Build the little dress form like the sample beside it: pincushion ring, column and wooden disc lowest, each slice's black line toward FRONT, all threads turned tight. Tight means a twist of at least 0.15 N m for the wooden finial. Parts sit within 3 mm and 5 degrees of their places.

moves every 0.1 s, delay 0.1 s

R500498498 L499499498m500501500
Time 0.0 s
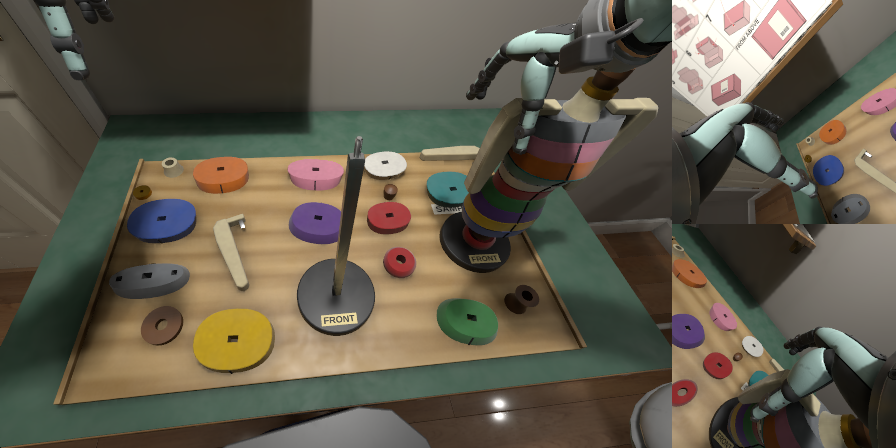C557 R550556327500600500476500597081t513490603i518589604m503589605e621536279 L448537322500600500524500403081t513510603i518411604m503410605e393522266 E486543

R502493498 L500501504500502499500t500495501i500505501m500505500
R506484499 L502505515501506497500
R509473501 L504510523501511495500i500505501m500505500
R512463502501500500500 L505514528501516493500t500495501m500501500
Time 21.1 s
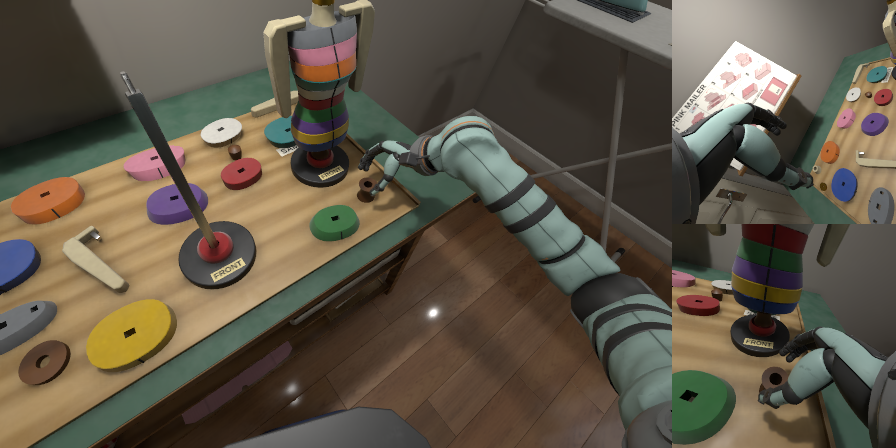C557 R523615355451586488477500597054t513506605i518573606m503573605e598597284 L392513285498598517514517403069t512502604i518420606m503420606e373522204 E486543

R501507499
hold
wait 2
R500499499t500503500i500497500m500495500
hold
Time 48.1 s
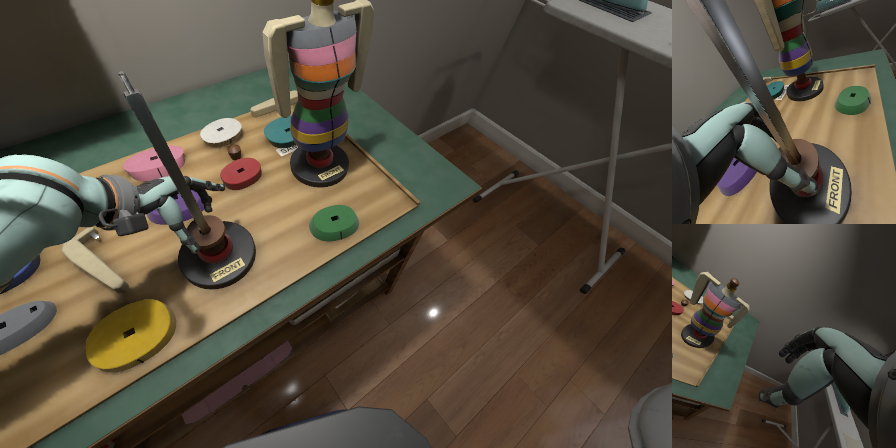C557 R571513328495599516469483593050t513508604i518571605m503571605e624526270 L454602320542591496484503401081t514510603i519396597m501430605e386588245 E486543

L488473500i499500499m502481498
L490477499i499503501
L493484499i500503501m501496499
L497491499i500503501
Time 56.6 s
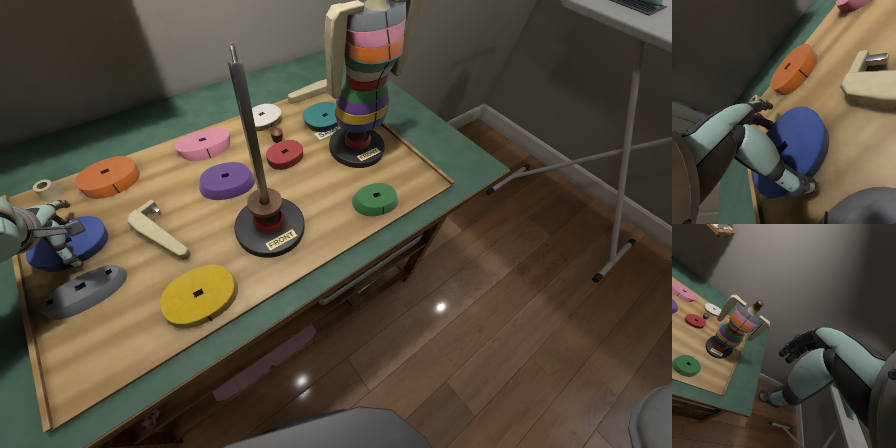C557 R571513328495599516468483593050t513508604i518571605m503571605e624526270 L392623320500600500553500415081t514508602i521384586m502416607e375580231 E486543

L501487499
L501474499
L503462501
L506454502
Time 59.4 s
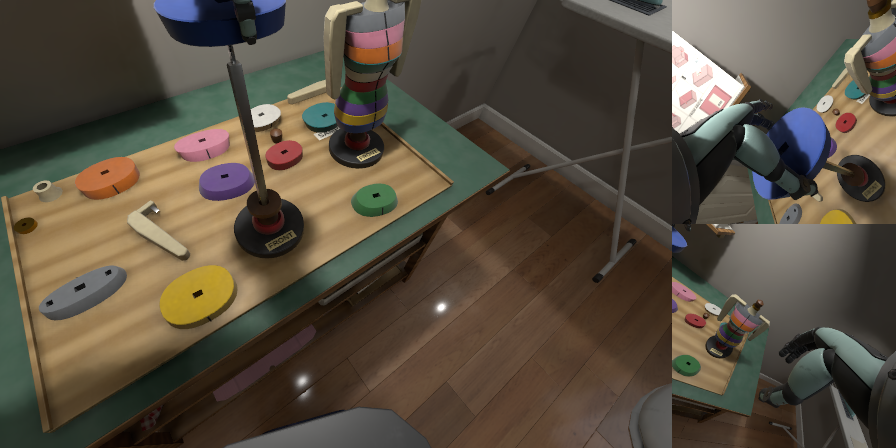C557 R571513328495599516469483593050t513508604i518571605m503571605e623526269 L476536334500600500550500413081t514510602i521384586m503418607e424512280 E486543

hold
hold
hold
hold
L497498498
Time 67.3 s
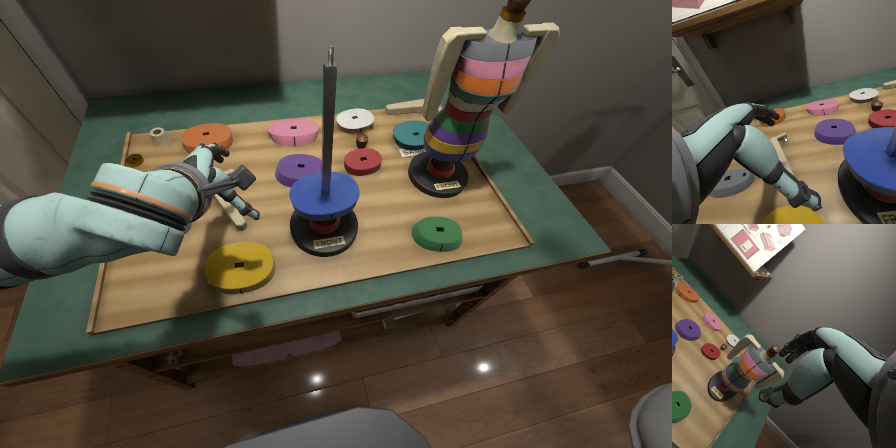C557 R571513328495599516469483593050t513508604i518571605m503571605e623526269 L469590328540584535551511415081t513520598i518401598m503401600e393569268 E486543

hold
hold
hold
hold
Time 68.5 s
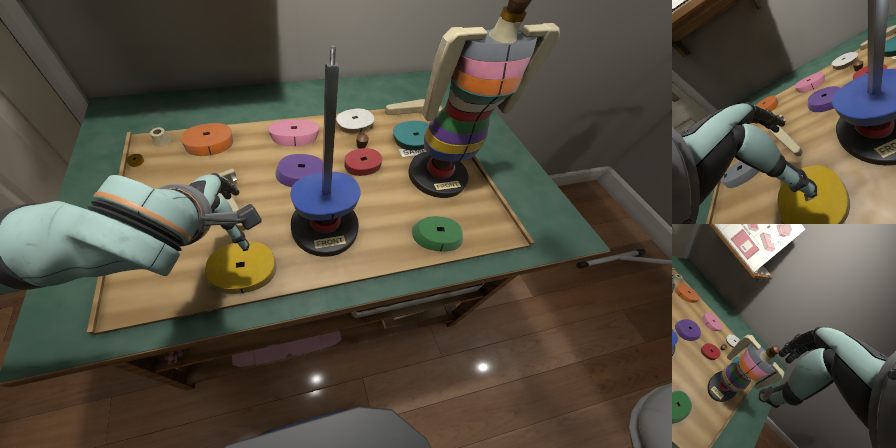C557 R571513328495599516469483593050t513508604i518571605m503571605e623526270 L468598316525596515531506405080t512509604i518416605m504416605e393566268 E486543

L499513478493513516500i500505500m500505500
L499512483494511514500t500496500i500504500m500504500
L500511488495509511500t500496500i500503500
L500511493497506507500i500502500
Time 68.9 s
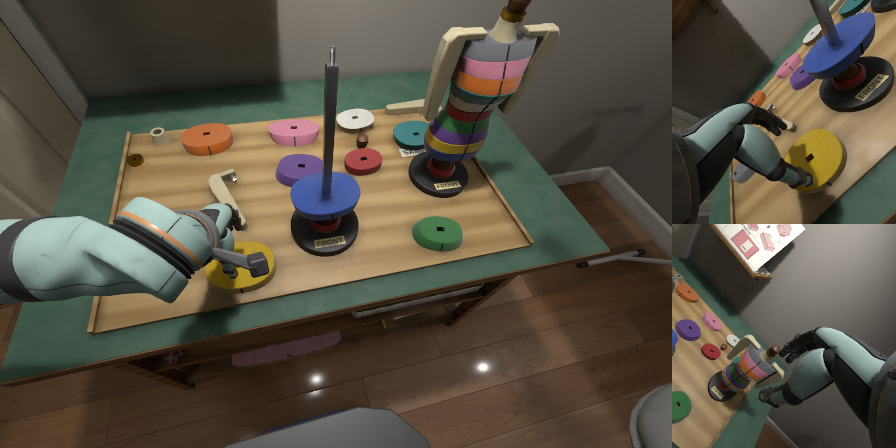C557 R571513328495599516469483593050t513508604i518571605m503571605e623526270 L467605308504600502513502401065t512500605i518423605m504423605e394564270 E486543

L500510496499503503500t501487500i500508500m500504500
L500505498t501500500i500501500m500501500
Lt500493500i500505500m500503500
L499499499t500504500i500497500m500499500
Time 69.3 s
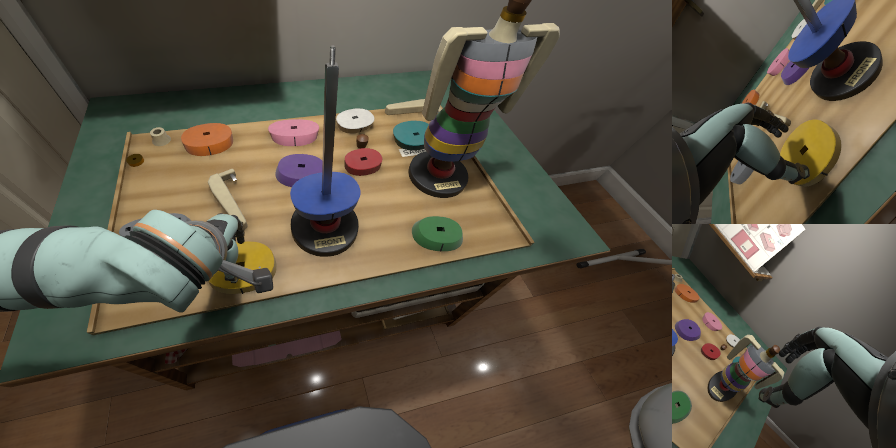C557 R571513328495599516469483593050t513508604i518571605m503571605e623526270 L467608307500600500508500400055t513494605i518427605m504425605e395565270 E486543

Li500497500
hold
hold
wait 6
L501499499
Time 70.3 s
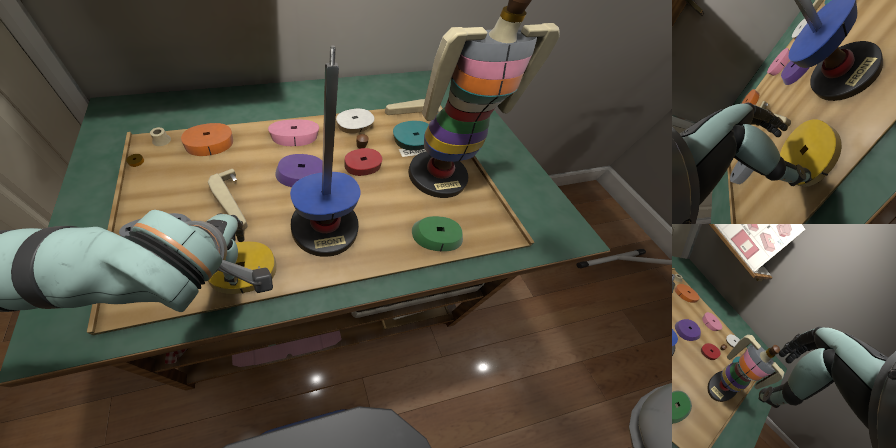C557 R571513328495599516469483593050t513508604i518571605m503571605e623526270 L467608307500600500508500400060t513497605i518424606m504425605e395566270 E486543

hold
hold
hold
Li500497501m500487500
Li501481496m500481498
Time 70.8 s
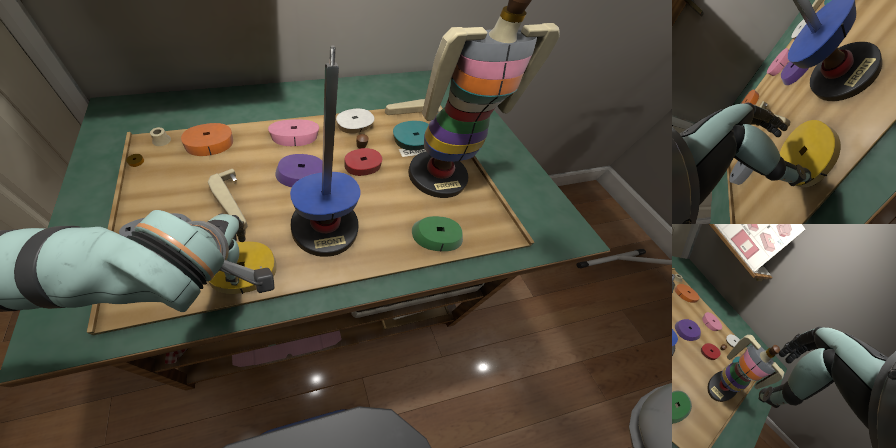C557 R571513328495599516469483593050t513508604i518571605m503571605e623526270 L468609307500600500508500400060t513497605i518424606m504424605e395566271 E486543

Li502481495m500481497
Li502483494m500482495
Li502486493m500486496
Li502487492m500490497
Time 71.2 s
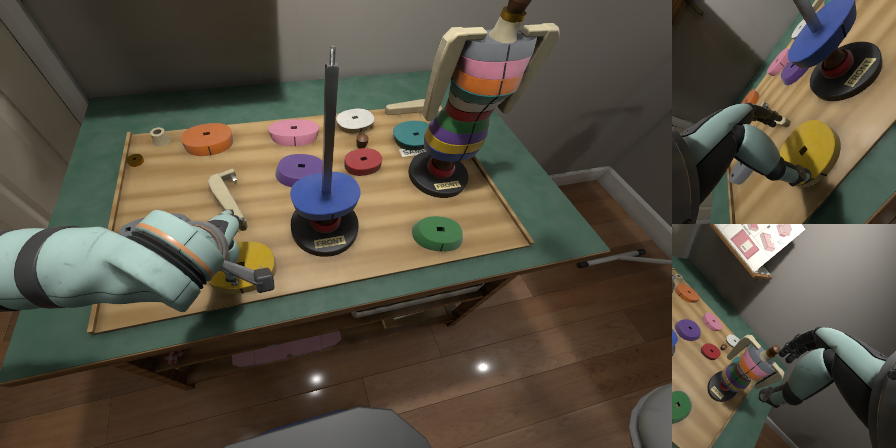C557 R571513328495599516469483593050t513508604i518571605m503571605e623526270 L468609307500600500508500400081t513497605i520403601m503400602e395566271 E486543

Li502489493m500493498
Li501489491m500494498
Li501490491m500494498
hold
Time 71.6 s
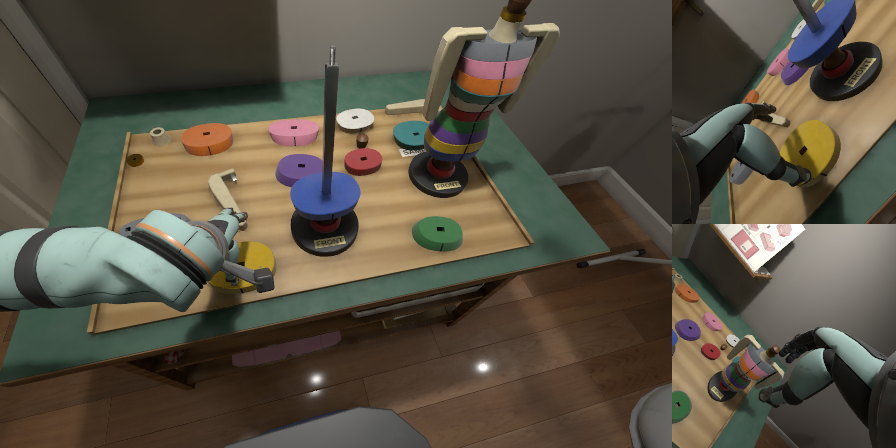C557 R571513328495599516469483593050t513508604i518571605m503571605e623526270 L468609307500600500508500400081t513497605i521388591m503390599e395566271 E486543

Li501494494
Li501494494
L499500499i501494493
L499508499i500495494
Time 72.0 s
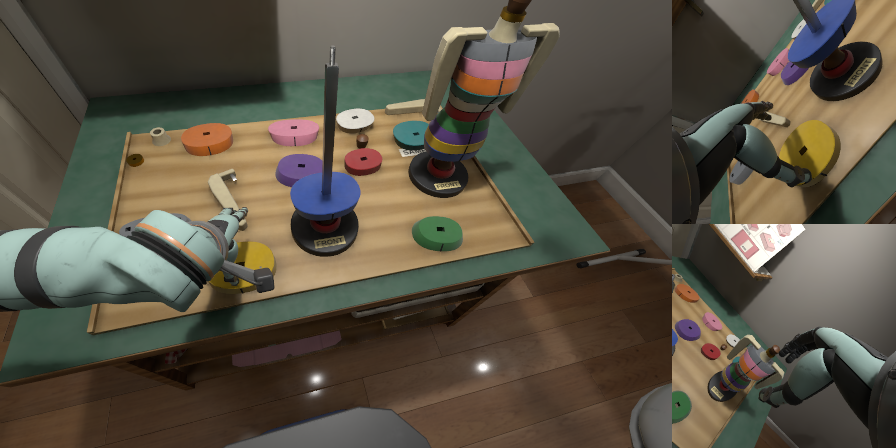C557 R571513328495599516469483593050t513508604i518571605m503571605e623526270 L468609307500600500508500400081t513497605i522383586m503387598e395566271 E486543

L499518499i500497496
L499524499499500500500i500497496
L499526499
L500522499
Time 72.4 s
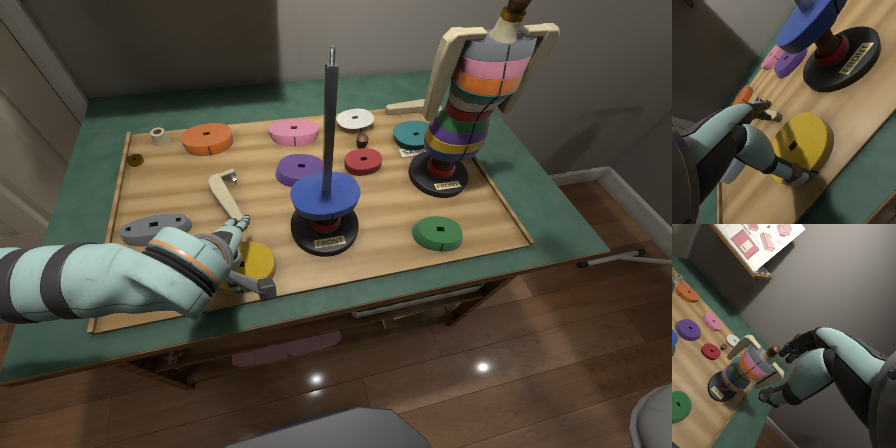C557 R571513328495599516469483593050t513508604i518571605m503571605e623526270 L467617307500600499508499400081t513497605i522381583m503387598e396571269 E486543

L500515499
L499507498
L499501499
hold
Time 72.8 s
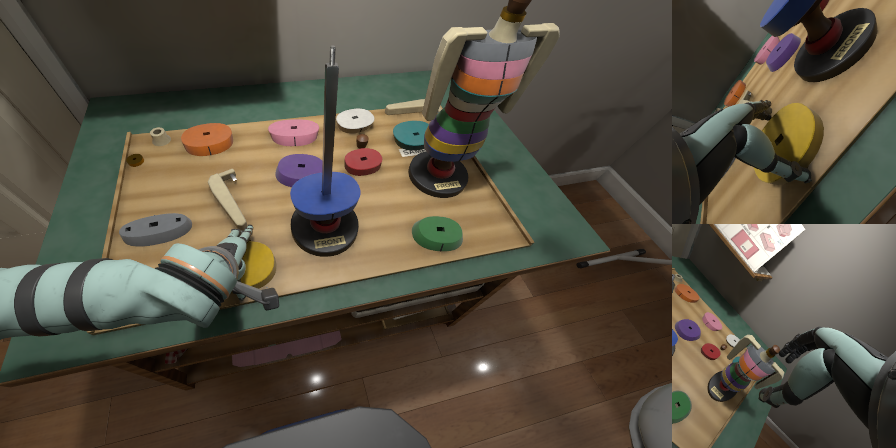C557 R571513328495599516469483593050t513508604i518571605m503571605e623526270 L467623307500600499508499400081t513497605i522380583m503387598e396576267 E486543

hold
Li499503503m500508504
Lm500518508
Lm500519508
Lm500520506
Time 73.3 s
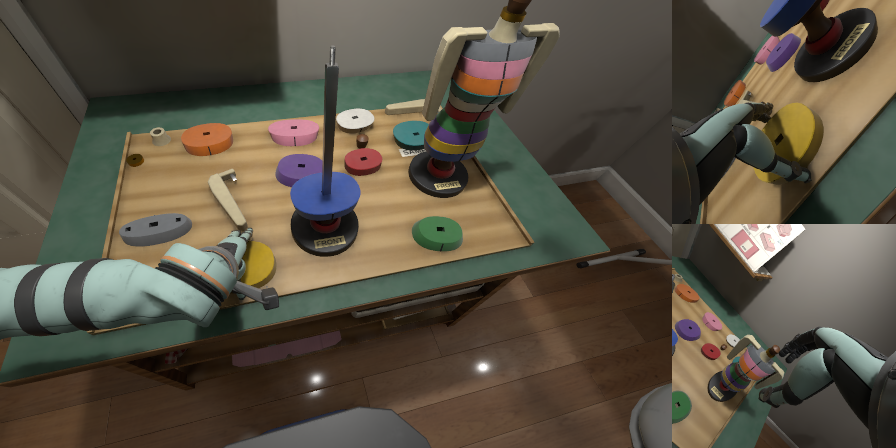C557 R571513328495599516469483593050t513508604i518571605m503571605e623526270 L467623307500600499508499400081t513497605i521385588m503397603e396576267 E486543

Lm499520505
Lm499520504
Lt499496500m500520503
Lm501520502
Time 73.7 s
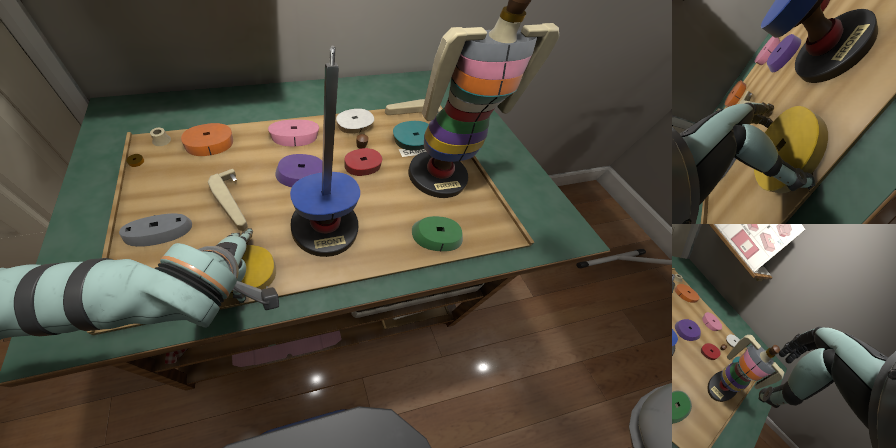C557 R571513328495599516469483593050t513508604i518571605m503571605e623526270 L467623307500600500508500400081t514504604i521386588m502407606e396576267 E486543

Lm502520502
Lm502520501
hold
L500500498
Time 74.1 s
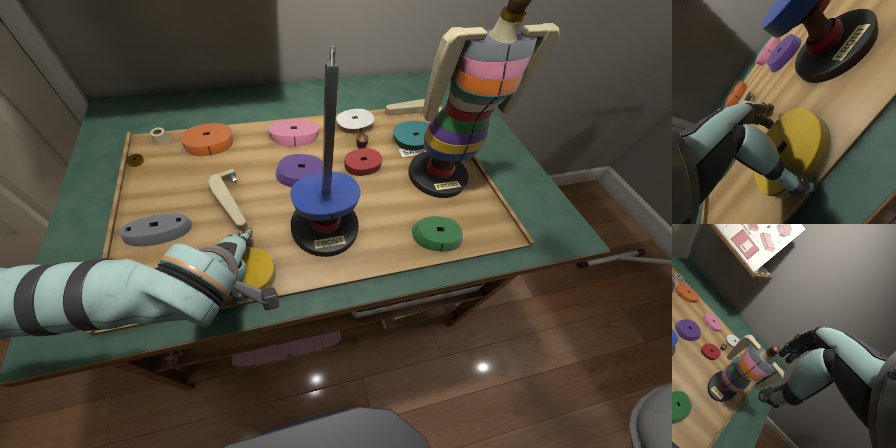C557 R571513328495599516469483593050t513508604i518571605m503571605e623526270 L467623307500600500508500400081t513508603i521386588m503412607e396576267 E486543

L500498498
L500488498
L499476499
L498465501
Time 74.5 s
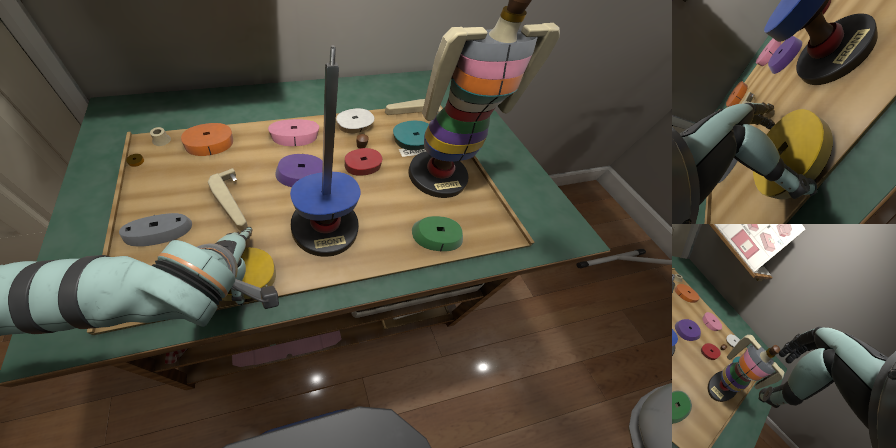C557 R571513328495599516469483593050t513508604i518571605m503571605e623526270 L467621307500600499508499400081t513509602i521386588m503413607e396575267 E486543

L498456504
L497449508
L495445512
L494444514
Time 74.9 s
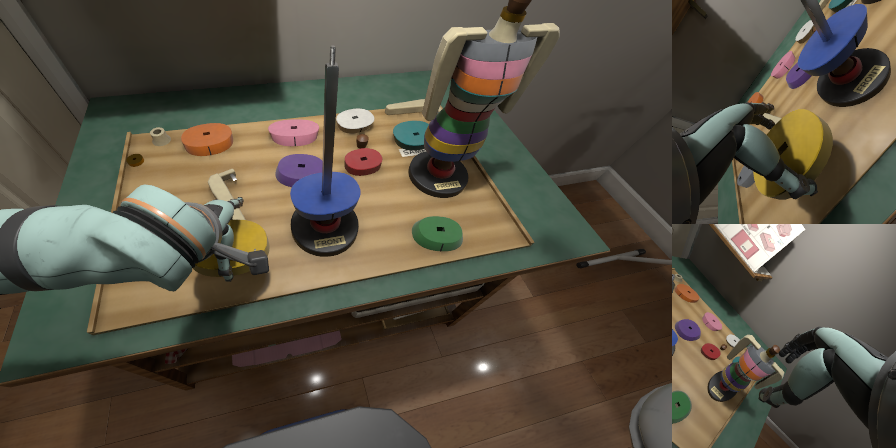C557 R571513328495599516469483593050t513508604i518571605m503571605e623526270 L467604309500600500508500400081t513509602i521385588m503413607e395563271 E486543

L495444516
L497445518
L499444519
L501445519501499500500
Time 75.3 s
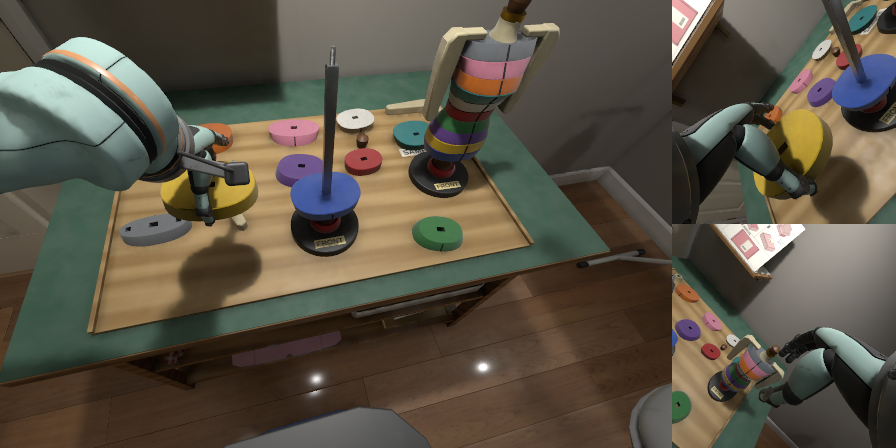C557 R571513328495599516469483593050t513508604i518571605m503571605e623526270 L465577318500600499508499400081t513509602i521385588m503413607e395545273 E486543

L504446519
L509446519
L513447518500499500500e525473510
L520449517e532475512
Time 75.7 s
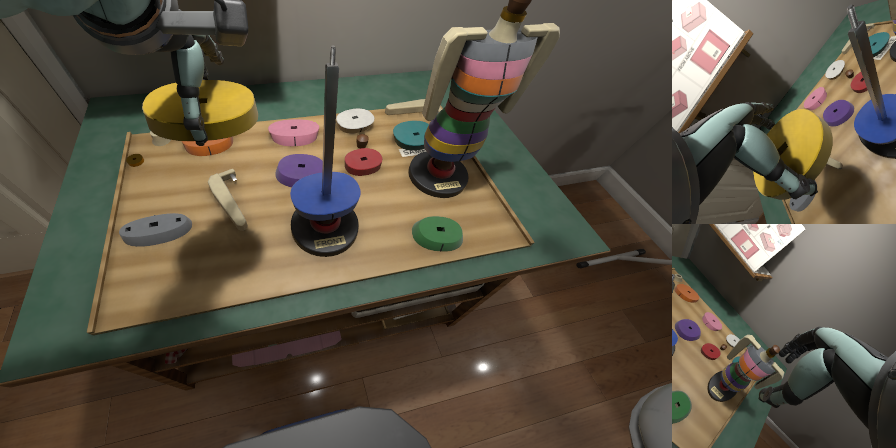C557 R571513328495599516469483593050t513508604i518571605m503571605e623526269 L468553327500600499509499400081t514509602i521385588m503413607e401530275 E486543

L526452516501499500500
L534458512
L541464508501499500500
L546475504
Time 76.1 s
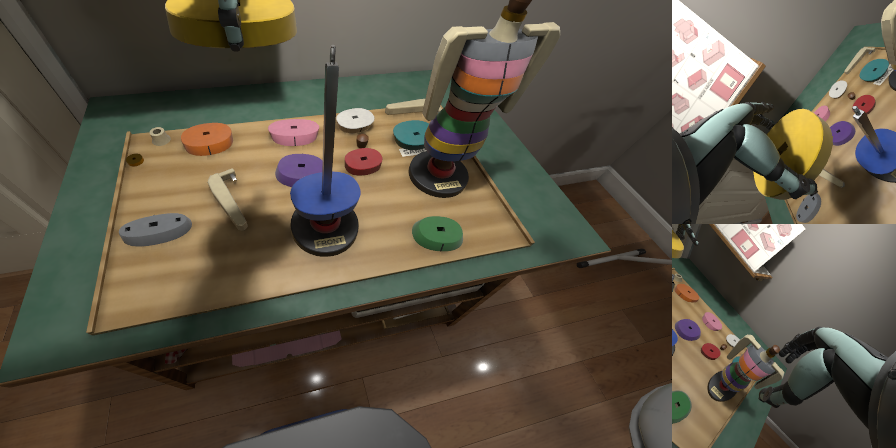C557 R571513328495599516469483593050t513508604i518571605m503571605e623526269 L481534333500600499511499401081t514509602i521385588m503413607e418517279 E486543

L547487500501499500500
L540501497e535500505
L529511496502499499500
L515514497
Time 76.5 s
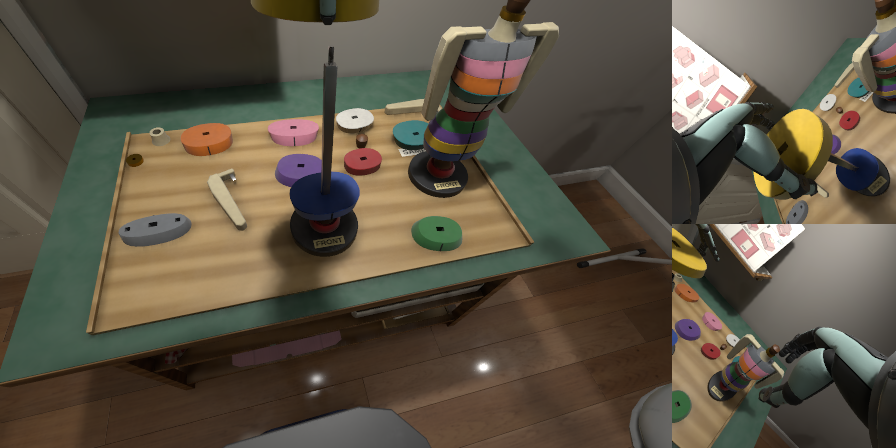C557 R571513328495599516469483593050t513508604i518571605m503571605e623526269 L500531334500600499512499401081t514509602i521385588m503413607e436511282 E486543

L504513498
L499508498
L499502498
hold
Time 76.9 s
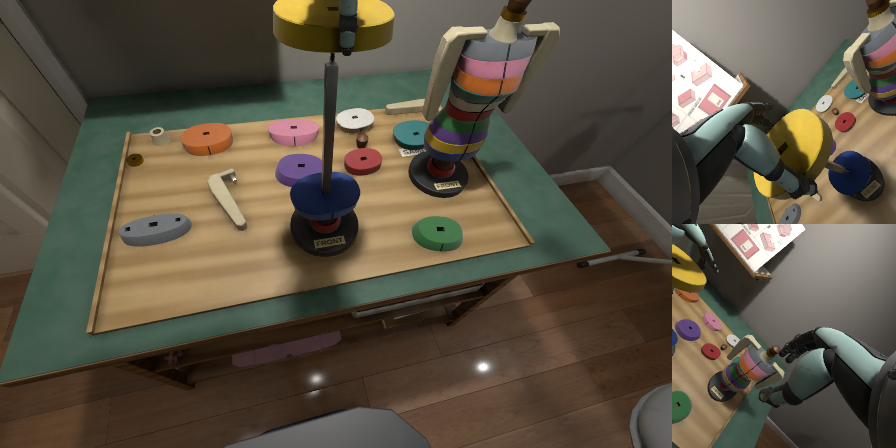C557 R571513328495599516469483593050t513508604i518571605m503571605e623526269 L502536333500600500513500401081t514509602i521384587m503413607e439514283 E486543

hold
L499500499502500500500
L498502500504501499500
L498504500505501499500
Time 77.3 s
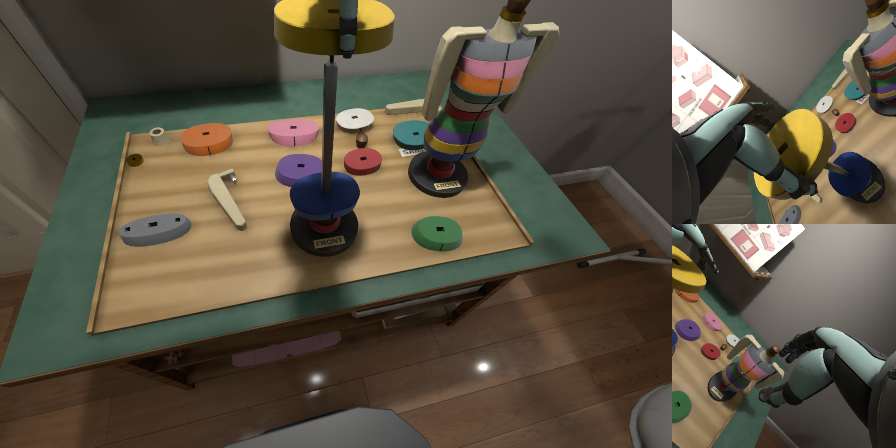C557 R571513328495599516469483593050t513508604i518571605m503571605e623526269 L502536334500600502512502401081t514509602i521384587m503413607e438514283 E486543

L498506500504501500500
L498509499
L499510499
L499506499
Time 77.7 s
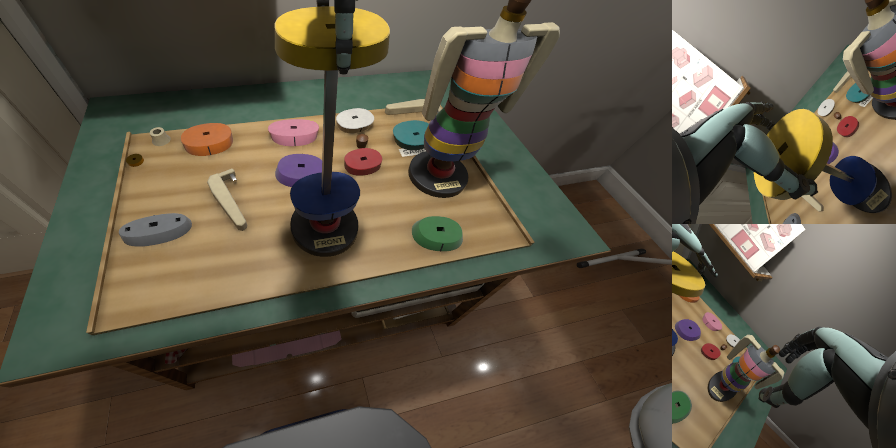C557 R571513328495599516469483593050t513508604i518571605m503571605e623526269 L502539334501600506511506401081t514509602i521384587m503413607e436517284 E486543

hold
hold
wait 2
L500502498501500500500
L500507498502500500500
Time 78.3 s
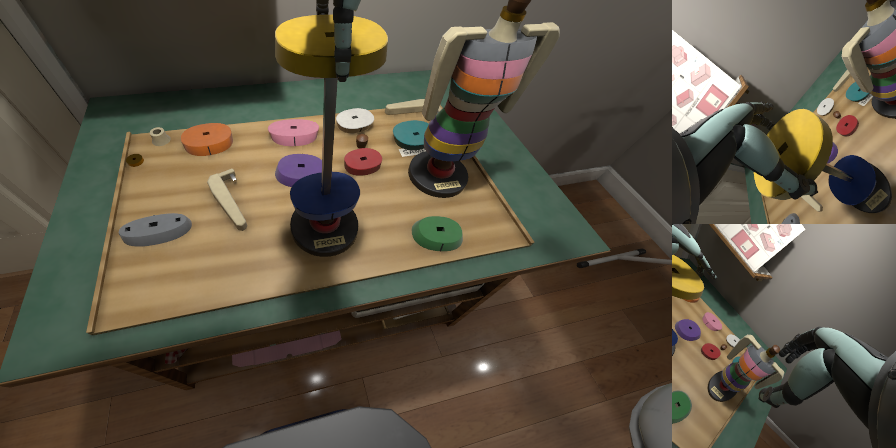C557 R571513328495599516469483593050t513508604i518571605m503571605e623526269 L502541334501600506511506401081t514510602i521384587m503414607e435518284 E486543

L499510498
L498511498500500499500
L499511498500500498500
L499510499501500496500
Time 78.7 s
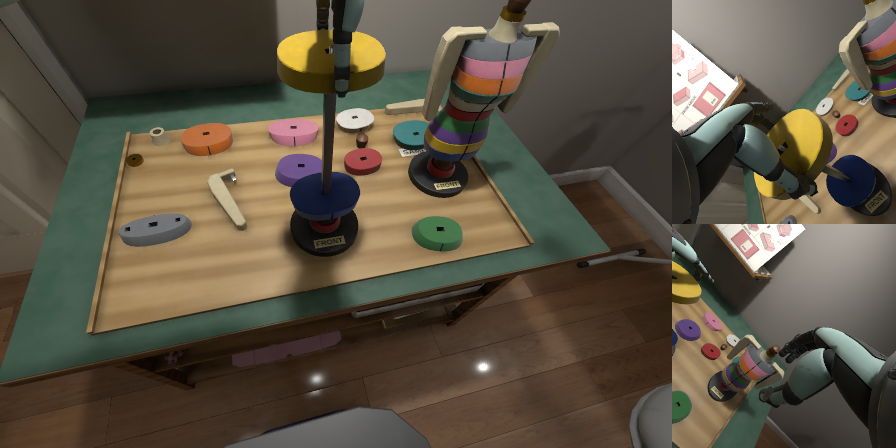C557 R571513328495599516469483593050t513508604i518571605m503571605e623526269 L502546334501600508511508401081t514509602i521384587m503413607e434520285 E486543

L498507498502500492500
L497503498503500488500e484520503
L496501498503500486500
L497501498503500486500
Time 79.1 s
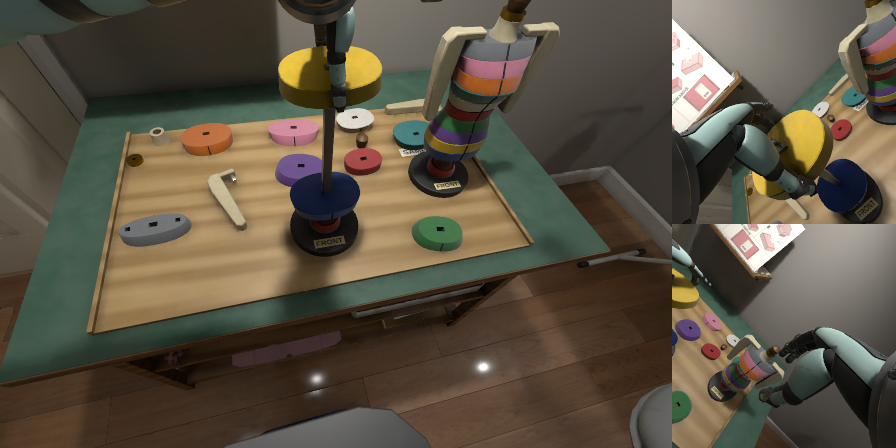C557 R571513328495599516469483593050t513508604i518571605m503571605e623526269 L502550334513599511512509401081t513510602i521384587m503414607e429526286 E486543

L497501498503500487500
L497502498503501487500
L497504498503501486500
L497505498503500486500
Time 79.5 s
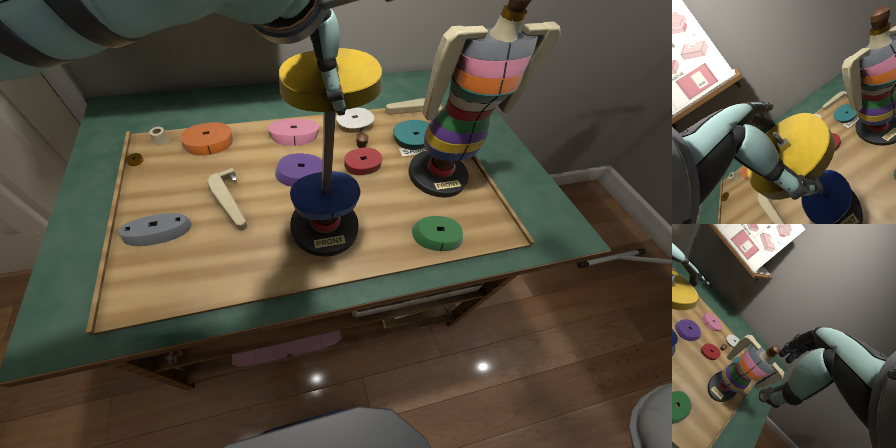C557 R571513328495599516469483593050t513508604i518571605m503571605e623526269 L502550334530594514514511402081t513510602i521384587m503414607e421534286 E486543

L497508498503500488500
L498513499502500490500
L499527499501500493500
L499541499
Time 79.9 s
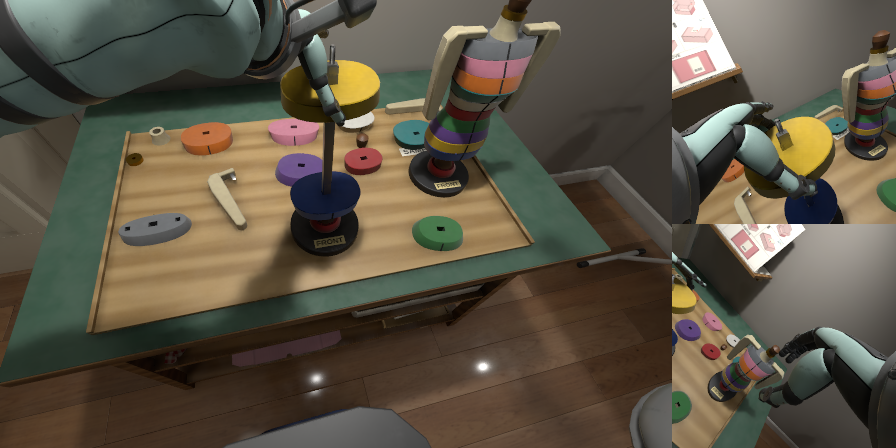C557 R571513328495599516469483593050t513508604i518571605m503571605e623526269 L502555334549585518516512402081t513510602i521384587m503414607e415544285 E486543

L499549499
L499551499
L500550498
L500546498
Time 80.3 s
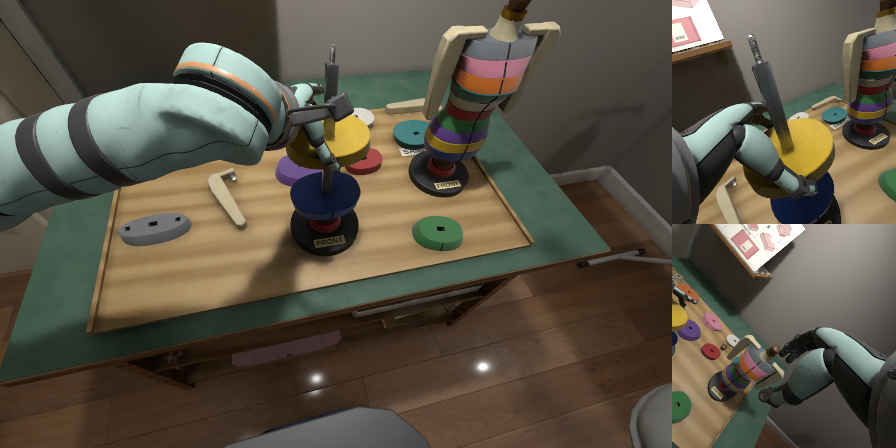C557 R571513328495599516469483593050t513508604i518571605m503571605e623526269 L502575334551584518516512402081t513510602i521384587m503414607e413560283 E486543

L499538499
L499529499
L499520498
L499513498
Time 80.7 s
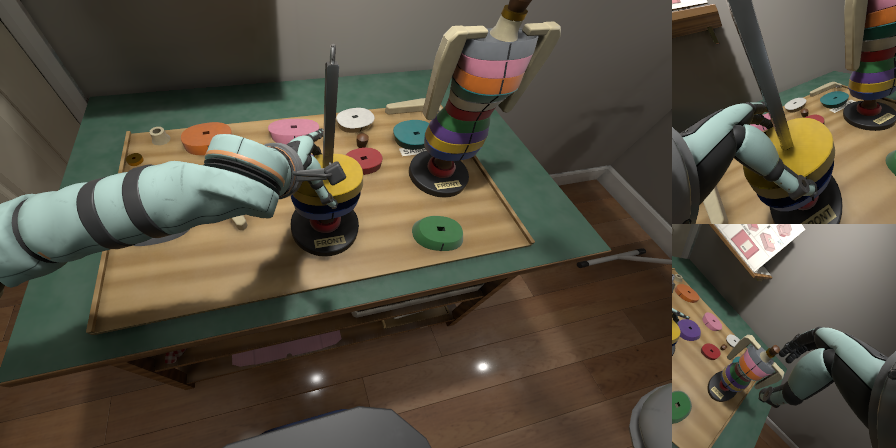C557 R571513328495599516469483593050t513508604i518571605m503571605e623526269 L502593334551584518516512402081t513510602i521384587m503414607e413572279 E486543

L499506499
L499501499
hold
hold
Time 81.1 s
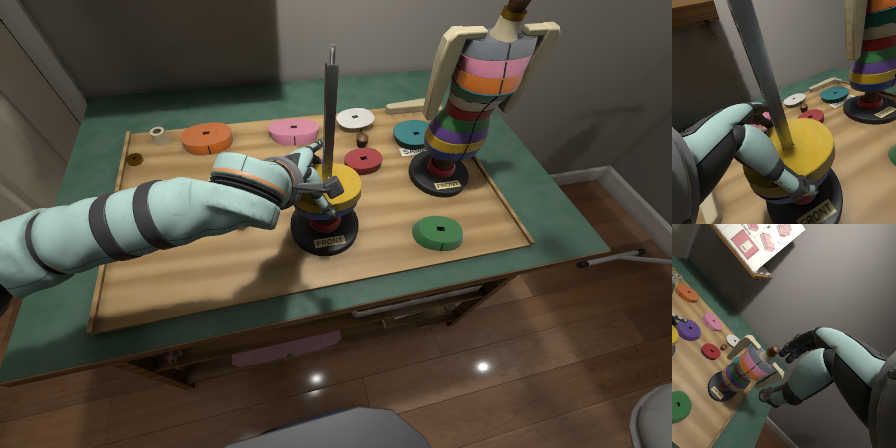C557 R571513328495599516469483593050t513508604i518571605m503571605e623526269 L502597334551584518516512402081t514510602i521384587m503414607e413574278 E486543

Lt499490502m500512500
L499498499t500497501i500499500m500504501
Lt500501500m500499500
Lt499501500i500499499
Lt501502499i500498498m500498499
L498496498t502503498i500497497m500498498
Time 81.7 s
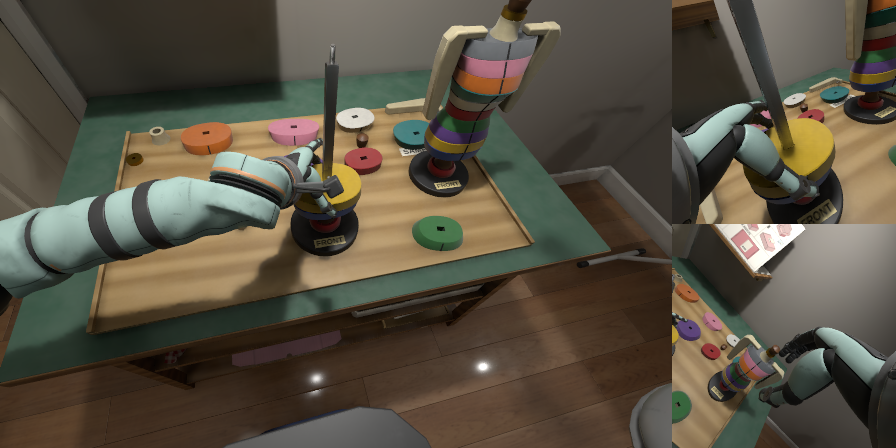C557 R571513328495599516469483593050t513508604i518571605m503571605e623526269 L501597334551584518516512402081t514512601i521383586m503412607e413574278 E486543

L494490497t498505497m500494496
L490483495t497505498i499503503m500491495
L487477494t498505498i498510508m500490494e488484499
L486475494t500504499i497514511
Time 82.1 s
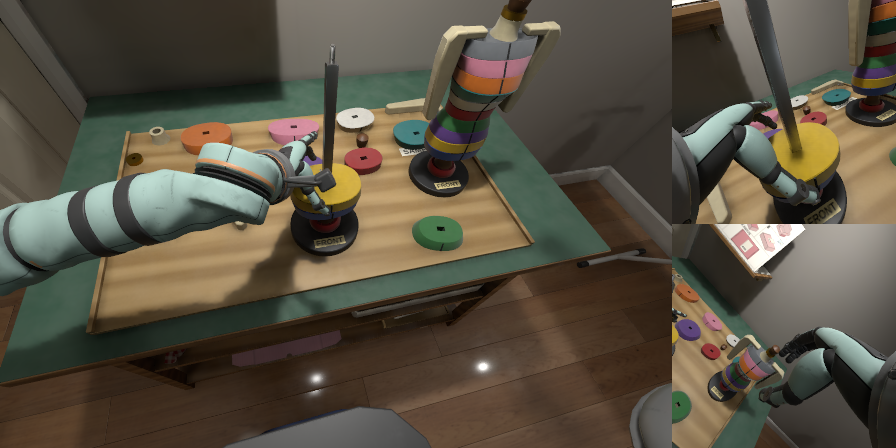C557 R571513328495599516469483593050t513508604i518571605m503571605e623526269 L498592333551584519516512402081t513517599i521383586m503405603e411572278 E486543

L488479494t500503499i498512508
L492485495t500502499i499508505
L496492498m500499499
L498497499i499503501
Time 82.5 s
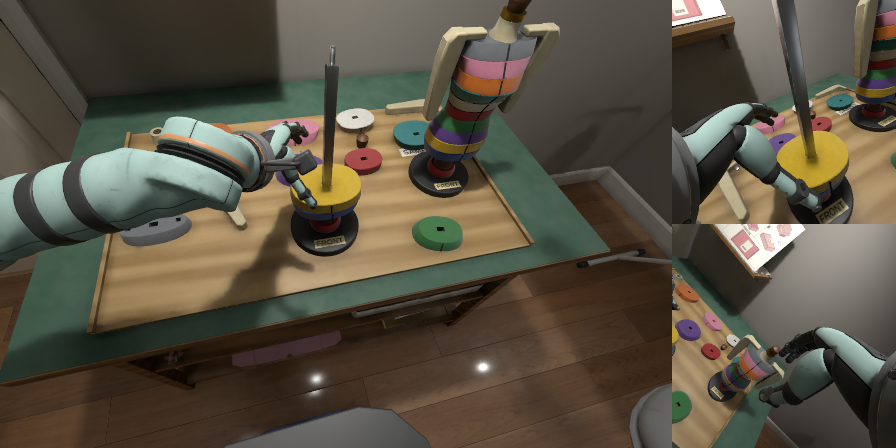C557 R571513328495599516469483593050t513508604i518571605m503571605e623526270 L494585331551584519516512402081t513521598i518398596m503400599e406567278 E486543

hold
Lt500501500i500501501
Ri500501500
Rt499495500i500507499m500503500
Rt499482499i500520496m500513499
Rt499471492i500531489m500523495
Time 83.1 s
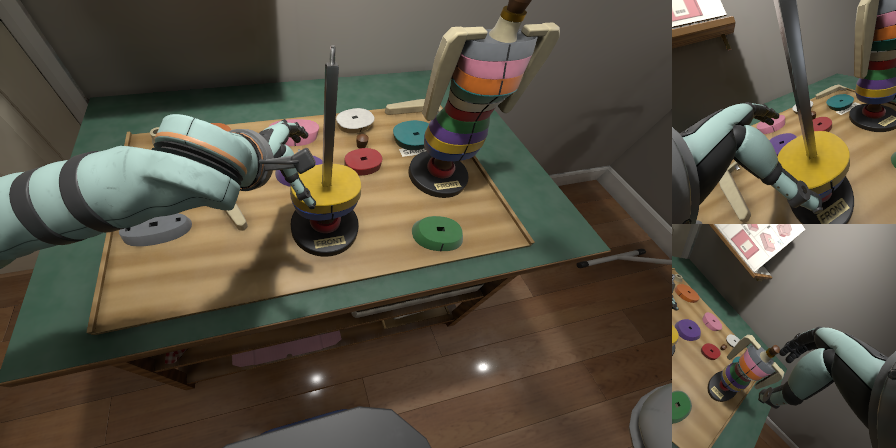C557 R571513328495599516469483593056t513505605i518575605m503573605e623526269 L494585332551584518516512402081t513522597i518400598m503399599e405566277 E486543

Rt500469486i500531486m500530490
Rt500478486m500526488
Rt501488490m500517490
hold
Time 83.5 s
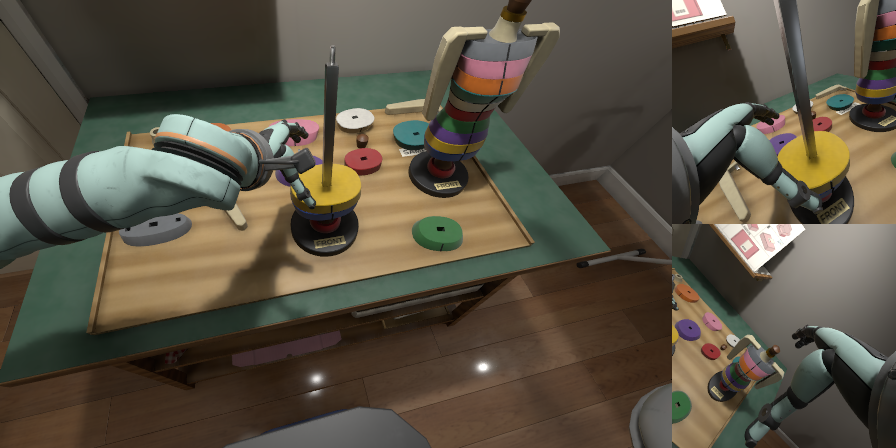C557 R571513328495599516469483593081t512473594i518607592m503602597e623526269 L494585332551584518516512402081t513522597i518400598m503399599e405566277 E486543

hold
L489491494
Rm500501500 L479484489500500501500
L471479485500500502500
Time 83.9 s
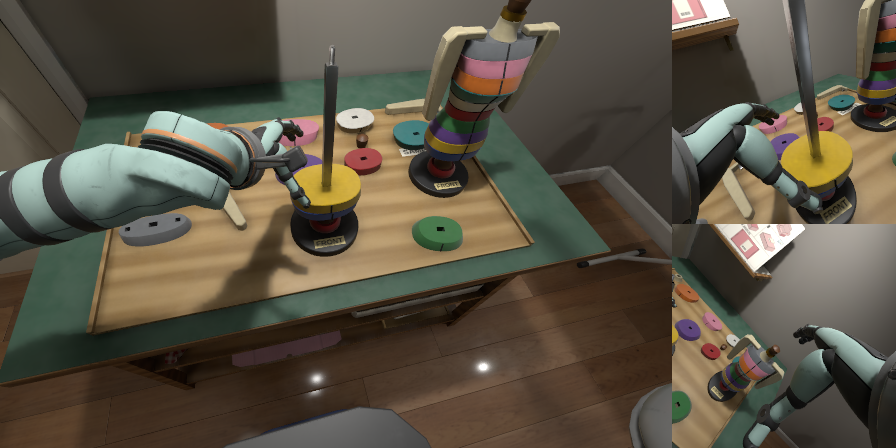C557 R571513328495599516469483593081t513469589i518610590m503610591e623526269 L491583330551584519516512402081t513522597i518400598m503399599e404565276 E486543

L465475482500500503500
L460470480500500504500
L456467479499500505500
L453466478499499506500
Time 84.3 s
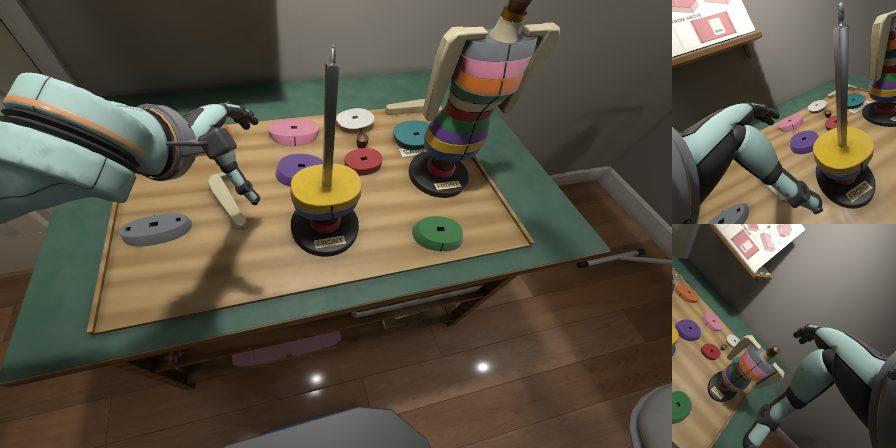C557 R571513328495599516468483593081t513469589i518610590m503611591e623526269 L478574324548586519516513402081t513522597i518400598m503399599e391557269 E486543

L453466478499499507500
L453466478499499508500
L453465478499499509500
L453465477499499509500
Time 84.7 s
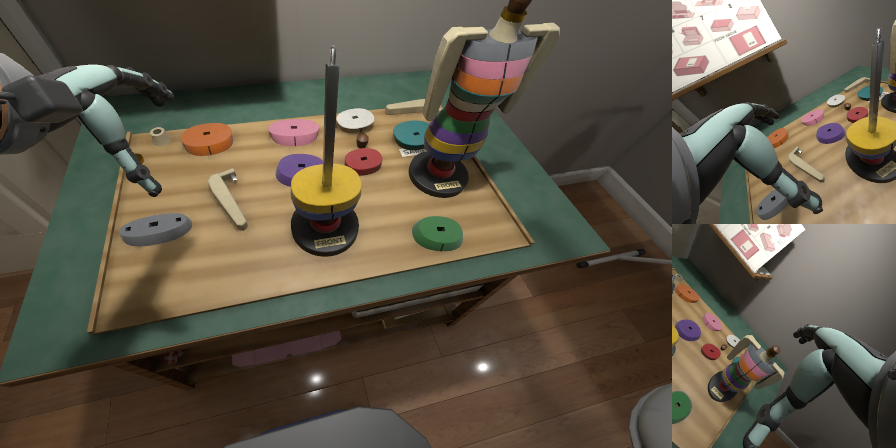C557 R571513328495599516468483593081t513469589i518610590m503611591e624526270 L454558314537591519516514402081t513522597i518400598m503399599e378542253 E486543

L454465477499499510500
L454466477499499510500
L453466477499499510500
L453466477499499510500
